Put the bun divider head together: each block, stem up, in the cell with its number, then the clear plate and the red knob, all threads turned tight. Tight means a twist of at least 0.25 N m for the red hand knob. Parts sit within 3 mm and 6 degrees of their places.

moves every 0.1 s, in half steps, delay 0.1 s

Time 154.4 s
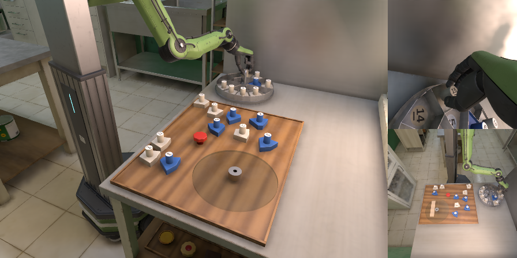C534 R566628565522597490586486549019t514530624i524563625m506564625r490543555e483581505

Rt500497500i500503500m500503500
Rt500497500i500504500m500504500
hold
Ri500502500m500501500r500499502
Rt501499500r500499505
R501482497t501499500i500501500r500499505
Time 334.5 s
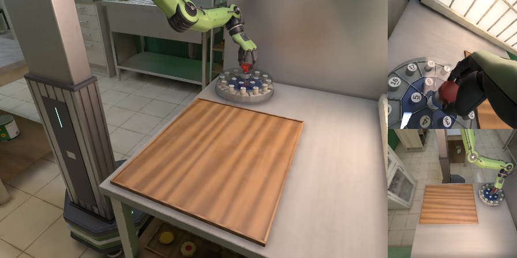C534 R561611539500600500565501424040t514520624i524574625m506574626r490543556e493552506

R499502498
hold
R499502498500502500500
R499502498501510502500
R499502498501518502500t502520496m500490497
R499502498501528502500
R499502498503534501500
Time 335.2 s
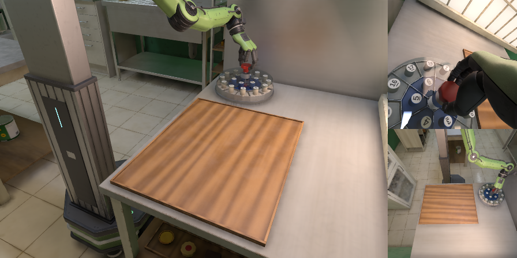C534 R561611539499600501558501418040t514520624i524574625m507574625r490543556e494552509

R500502500503536501500
R500502500501534502500
R500502500501530502500
R498502501500526500500
R498498501
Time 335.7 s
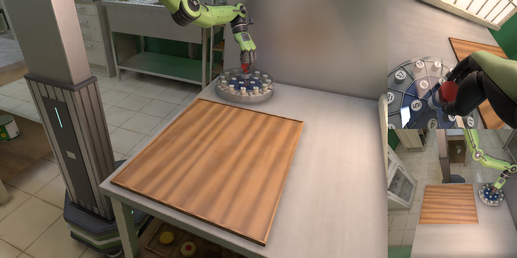C534 R561611539499600503531503405040t514519624i524574625m507574625r490543556e496549518

R500494500500506500500
R500494500t503520495
hold
hold
R501496494499500498500t501511498i499495499m500495498
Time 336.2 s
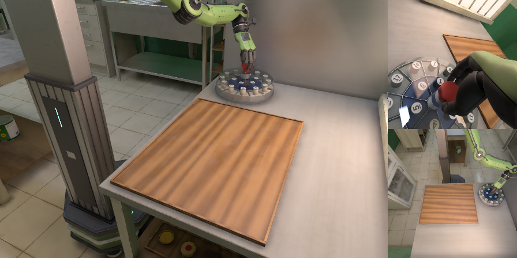C534 R561611539499600502526503404040t515519624i524574625m507574625r490543556e496548518

R502496489t499500500i500499500m500499500
R502498482497500499500t500499500i500502500m500502500
R505500478497500499500t500499500i500504500m500504500
R511502483t500501499i500506500m500506500
R517502489500498500500t500502499i500506500m500506500r500499502
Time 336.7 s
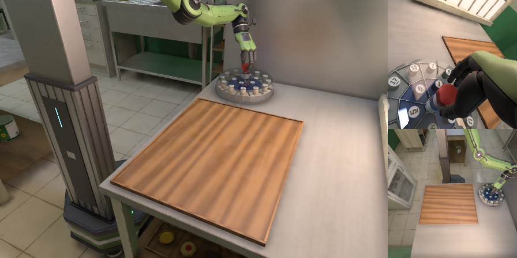C534 R562611537500600501527501404054t514508625i524576625m507576625r490543556e497548517

R522502493502492499500t501506500r500499505
R523502492502486499500t503509500r500499505
R521502489500482500500t503512500r500499505
R520500487498480501500t503514500r500499505
R516500485497480499500t500516500r500499504
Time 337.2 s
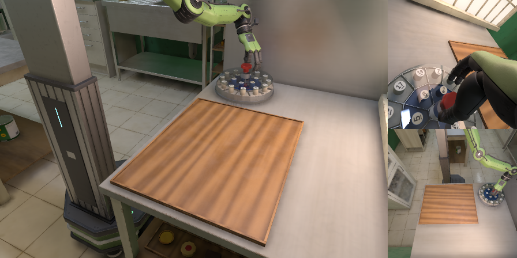C534 R567611536500600502537502407063t517504624i524581625m507581625r490541563e498547515

R515502483497480499500t498517500
R512502482497480499500t495516499
R510502482496480501500t492512499
R507500481494480499500t490507499
R502500482494480499500t489502500
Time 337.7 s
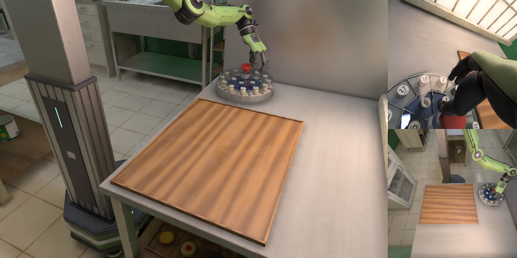C534 R571611532500600500553500415046t521521624i524581625m507581625r490541566e498547510

R497500485494478499500t491498500
R494500487494480499500t494495500
R487500487494486499500t496492500
R481500486494494499500t497490500
R477500491496498498500t499489501
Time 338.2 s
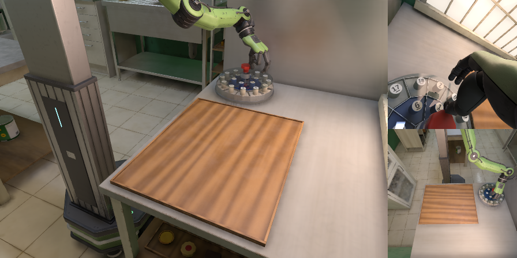C534 R570610528502600494565494424045t512522623i524581625m507581625r490541566e496549502

R473500496498500497500t500489501
R472500501t501488501
R475502509t502488500
R479502516t504487500
R483502518503500501500t505488500
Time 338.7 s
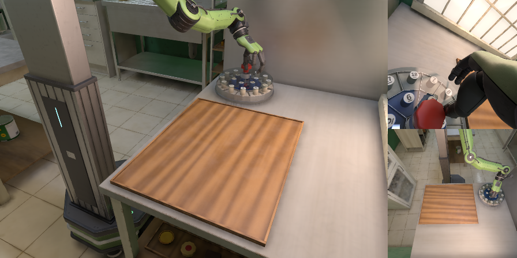C534 R564610527504600493565492424052t510515624i524581625m507581625r490541566e493551499

R488502518503500501500t506491500
R492500520t508493501
R494500520504502502500t509497501
R499500520t508500501
R503502519506502501500t508504500
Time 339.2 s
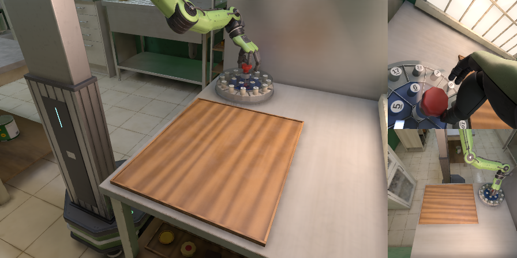C534 R561611532502600495565495424063t513504624i524581625m507581625r490541566e493552500

R506502520t507506500
R509500518504500502500t507507500
R514500515504500502500t506508500
R518500512t505509500
R520500508503502501500t504510500
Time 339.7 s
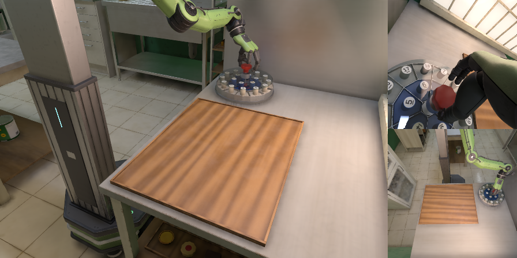C534 R563611537500600499565499424061t517505624i524581625m507581625r490541566e493552505

R522500505503502501500t503512500
R522500500t501513500
R521500496t500514500
R521500489t498513500
R519500485t496513500
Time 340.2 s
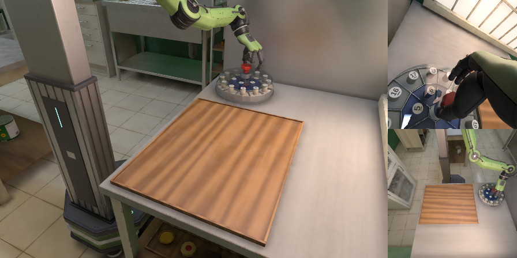C534 R568611538500600501565500424057t522509625i524581625m507581625r490541566e496550509

R517500482t493512499
R513502480497500499500t492510499
R509500477t490507499
R505500475496500498500t489503499
R500500474494500499500t488500499
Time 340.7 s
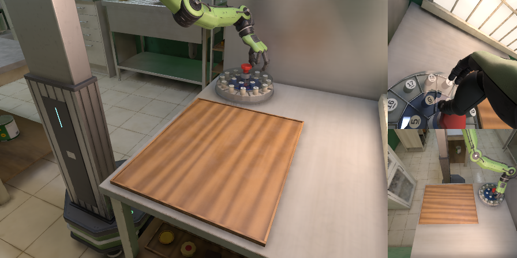C534 R572611534501600499564499424045t521521624i524581625m507581625r490541566e497548508

R494500476494500499500t489496500
R490498481494498499500t491493500
R483500482494498499500t493490500
R478500485496500498500t495489500
R476500489496500498500t498488500
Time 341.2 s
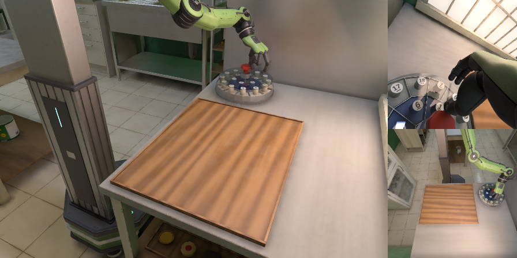C534 R570611528502600495565495424045t510521623i524581625m507581625r490541566e496549502

R473500496t500487501
R473500503499500498500t502487501
R475502509t503488501
R480502513t505489500
R485502517503500501500t507491500
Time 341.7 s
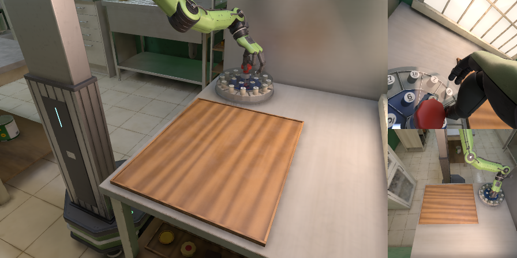C534 R564611527504600493565493424054t508512624i524581625m507581625r490541566e493551499

R488500518t508493500
R490500521503500501500t510495501
R495502518503502501500t509498501
R499500520504502502500t509501501
R502500521t509504500
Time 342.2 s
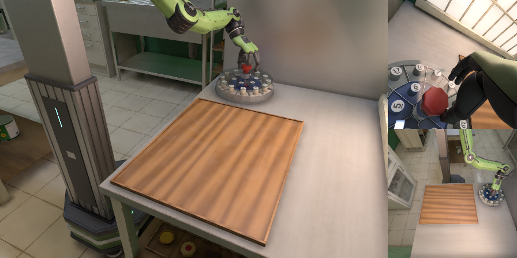C534 R561611532502600496565495424063t512504624i524581625m507581625r490541566e492552500

R506502520506500501500t508506500
R512502518t506507500
R513500516503502501500t505509500
R510500508503502501500t505510500
Rt504511500
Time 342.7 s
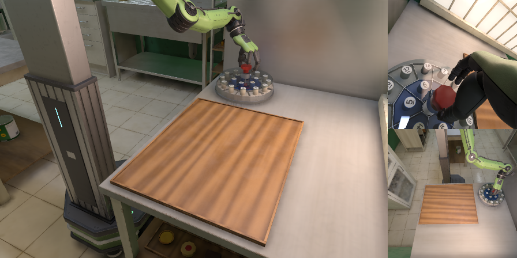C534 R563611537501600499565499424061t517506624i524581625m507581625r490541566e493552504

Rt503511500
Rt501512500
R505500497t501513500
R512502500t500514500
R520504501501500502500t500515500
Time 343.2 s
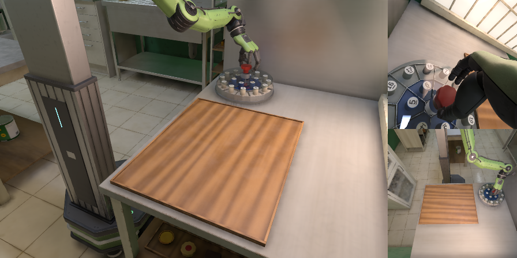C534 R563611537501600500565499424059t517507624i524581625m507581625r490541566e493552505

R523504499t501516500
R526504495501502502500t501517499
R524504489t499517499
R521504484t497517499
R517504479
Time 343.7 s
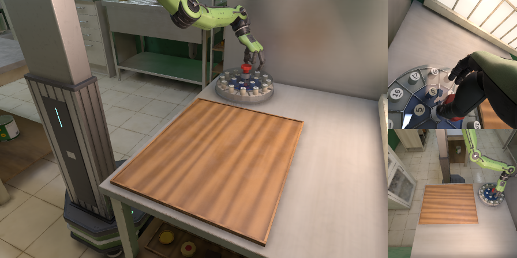C534 R569612538500600501565501424052t522515625i524581625m507581625r490541566e496550509

R513502477497500499500t492511498
R511502476t491506498
R509500477497500499500t489502499
R505500478496500498500t489497500
R500498478496498498500t491494500
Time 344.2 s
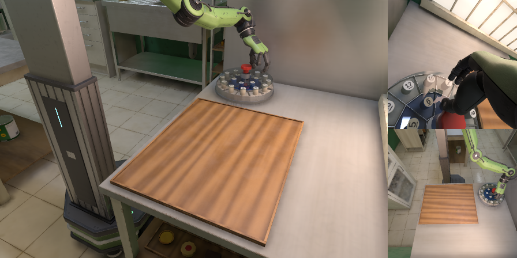C534 R573612533501600499564499423041t516525623i524581625m507581625r490541566e497548508

R494500480494498499500t492491500
R489500479494500499500t494489500
R483500482494500499500t495488501
R477500484496500498500t497487501
R475500490496500498500t498487501
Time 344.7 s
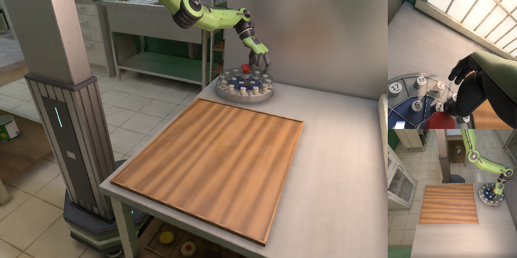C534 R571612528502600495564495424047t511520624i524581625m507581625r490541566e496549503

R471500495496498498500t499486500
R473502503t501485500
R475502509t502485500
R478502514502500499500t505487500
R483500518503500501500t507489500
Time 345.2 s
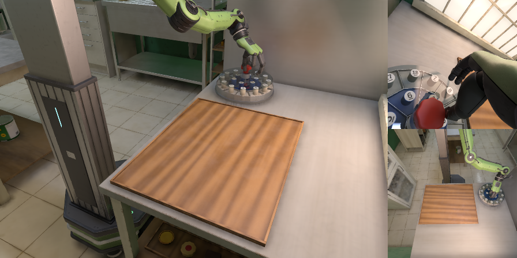C534 R564612527503600494565493424057t508510624i524581625m507581625r490541566e493551499

R487500520t509493500
R492500520503502501500t510496501
R496500519504502499500t510500501
R499500520504502499500t510503501
R503502519504502502500t509506501
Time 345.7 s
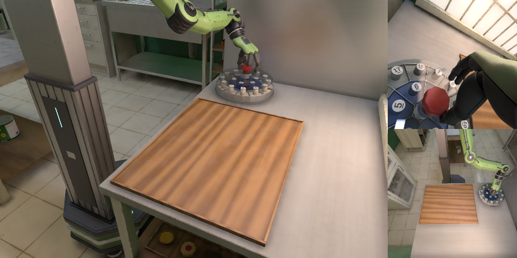C534 R562612532502600496565496424064t513503624i524581625m507581625r490541566e492552501

R508502519504502502500t509508501
R512500518504500502500t508509500
R514500515503500501500t507511500
R518502512503502501500t506512500
R519502507503502501500t504513500
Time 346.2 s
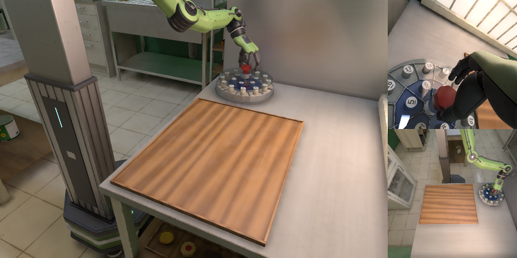C534 R563612537500600499565499424062t519505624i524581625m507581625r490541566e493552505

R521500503t502514500
R522500497t500514500
R522500493500502500500t497515499
R521500489t495515499
R519500485t494514499
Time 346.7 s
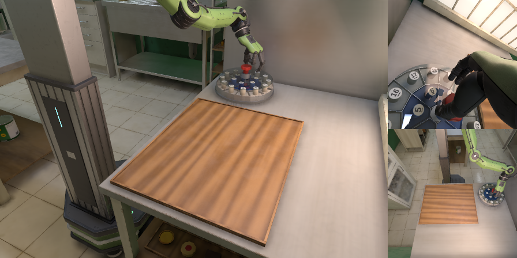C534 R569613538500600501565501424055t523511624i524581625m507581625r490541566e496550509

R517500482t492512499
R513500480t490508499
R510500479497500499500t489505499
R506500477496498498500t488502499
R499500477496498498500t489498500
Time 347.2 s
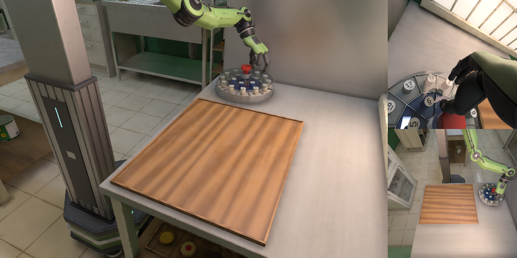C534 R573612533501600499564499424043t517523623i524581625m507581625r490541566e497548508

R494500476494500499500t491494500
R489498479494500499500t493492500
R485498484494498499500t495490500
R480500487496498498500t497489500
R475500490496500498500t499488500
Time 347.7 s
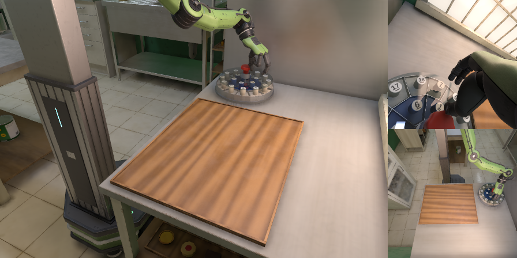C534 R570612528502600495565495424046t510520623i524581625m507581625r490541566e496549503

R472500494t500487501
R472500501499500498500t502487501
R475500509t503487501
R481502515500494500500t505488500
R489500519501486502500t507490500
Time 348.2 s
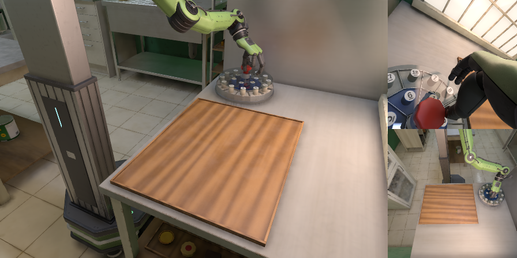C534 R564612527503600494566493425056t508511624i524581625m507581625r490541566e493551499

R493500522503484501500t509493500
R494498520503484501500t510495500
R495498522503484501500t511496500
R501500523503486501500t511498501
R504500524503486501500t511501501
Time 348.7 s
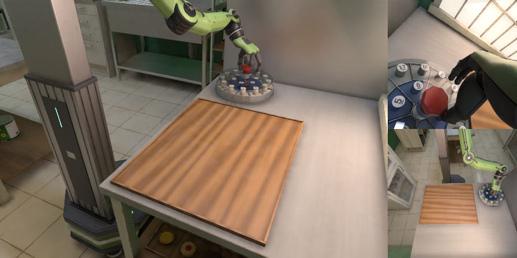C534 R563612532503600495577494436062t512504624i524581625m507581625r490541566e492552497

R506498524503486501500t510504501
R510498522503484501500t509507501
R511498521503486501500t507509500
R509500513502492499500t505511500
Rt504512500
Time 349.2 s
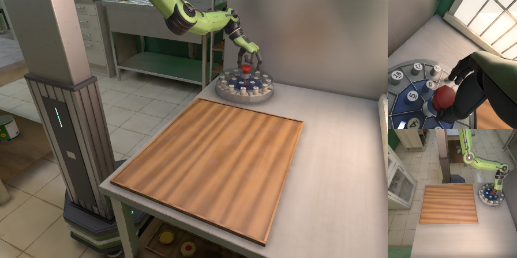C534 R564612537503600496584496446062t518504624i524581625m507581625r490541566e492552497

R506500501500500500500t503513500
Rt502514500
Rt502515500
R504500499t499506500i500496500m499496500
R493500507503500501500t498502500i500488500m499488500
R482502512t498508500i499497500m500498500
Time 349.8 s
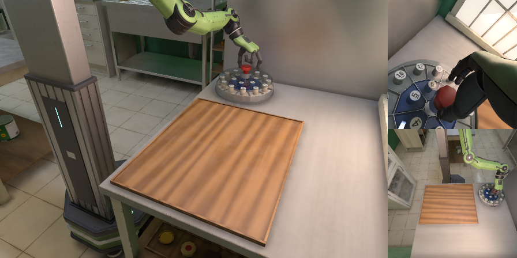C534 R563612538503600497584496446058t517506624i524579625m506579625r490541566e491553498

R483502511t500521498i499493499m500494498r500500497
Rt501531494i498489497m500490496
Rt502528493i499486497m500487496r500500497
R499498503500500500500t501527493i498482496m499485496r500500497
hold
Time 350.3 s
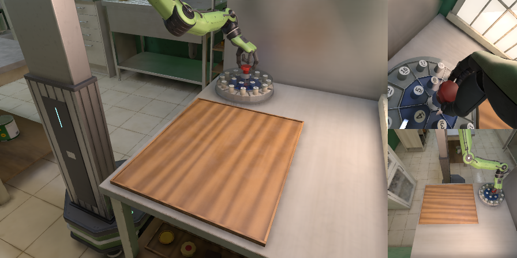C534 R561613539502600498584497446040t516519624i524574625m506573624r490541562e490553497

R499498503500502500500r500500497
R499498503501508502500t502527493r500501497
R498500501503518501500
R498500501504526502500r500501498
R498498501502530503500
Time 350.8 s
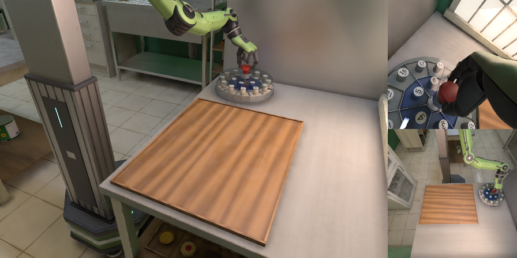C534 R561613539501600499579499439039t513519624i524573625m506573625r490542558e491553501

R497500499502532503500t507528493r500501498
R497500499504534502500
R496500501504536502500t510529493i498485497m500486496
R496500501502536503500
R497500502502532503500
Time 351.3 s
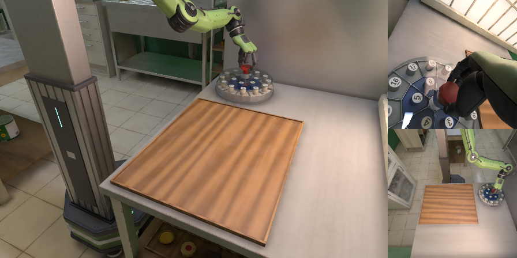C534 R561612539500600502559502419039t510518624i525572625m506573625r490543556e493552509

R497500502501526502500t511528493i497486497
R497500502501516502500t513526493i497487497m499487496
Rt514525494i497488497
Rt514524494m499488496
Rt515524494
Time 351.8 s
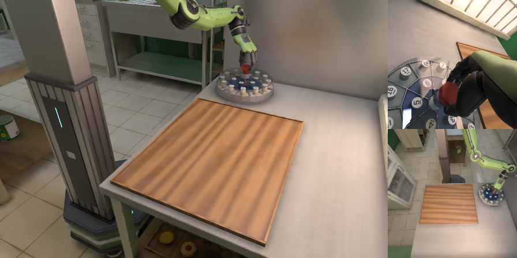C534 R562612539499600502548502412039t510518624i525571625m507573625r490543556e494551512

Rt511518497i498491498m499491498
Rt503506499i499497499m500497499
Rt499499500i500501500m500501500
Rt499498500i500502500m500502500
Rt500497500i500503500m500503500
Rt500496500i500504500m500503500
Rt502490500i499512500m500511500r500498504
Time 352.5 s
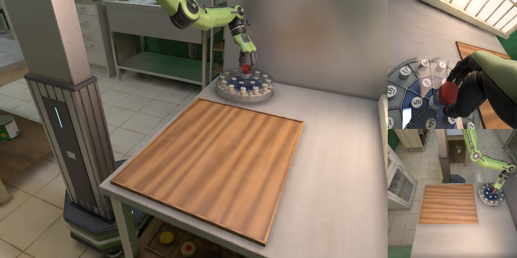C534 R561612539499600503546503411046t510515624i525575625m507576625r490543556e494551512

Rt503493500m499509500r500499505
Rt504496500i499506500m499505500r500499505
Ri499501500r500499506
R498498501500502500500r500499505
R498488501500510500500t501501500
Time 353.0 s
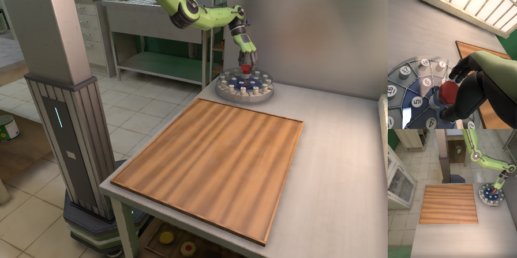C534 R561612539499600503546503411063t514508624i524585626m506585625r490540564e494551513

R500476500499516498500
R500454500498512497500r500500501
R497438499496504493500
R490432499496490491500
R480434499495476489500
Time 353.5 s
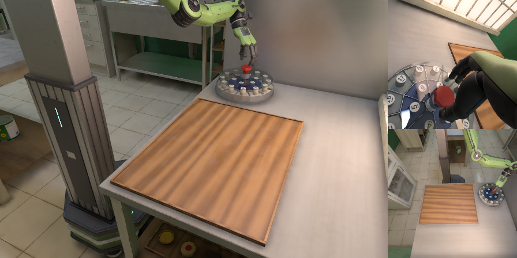C534 R561602540503600500539499408062t515508624i524585626m506585625r490540566e496550510

R469436501493468490500
R463440502495470492500
R463450502496474493500
R468464502495478496500
R479480502496486498500
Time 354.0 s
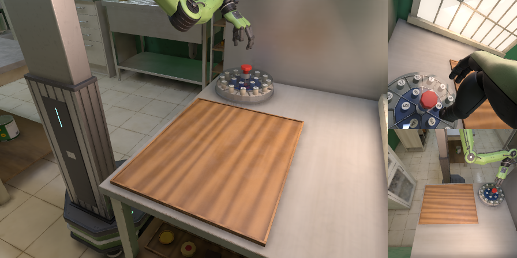C534 R553586540512599498561491421062t515508624i524585626m506585625r490540566e494550496

hold
hold
hold
hold
hold
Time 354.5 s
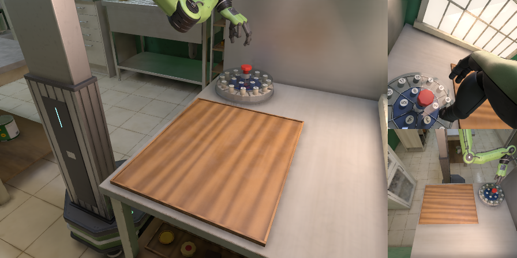C534 R551585540512599497564490424062t515508624i524585626m506585625r490540566e494550495

hold
R499500503
hold
R501500502500500500500
hold
hold
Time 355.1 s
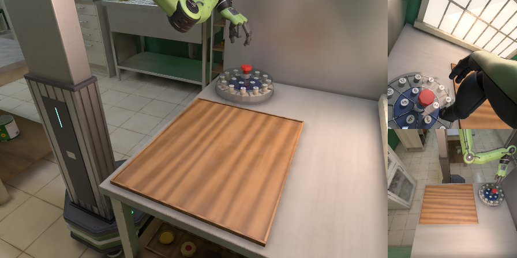C534 R551585540512599497564490424062t515508624i524585626m506585625r490540566e494550496

hold
hold
hold
hold
hold
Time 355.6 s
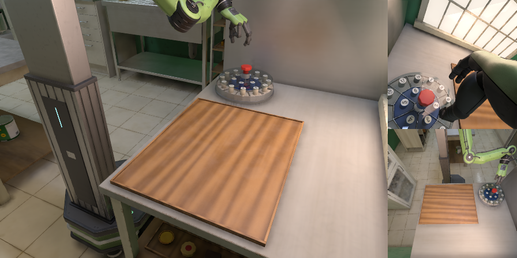C534 R551585540512599497564490424062t515508624i524585626m506585625r490540566e494550496

done
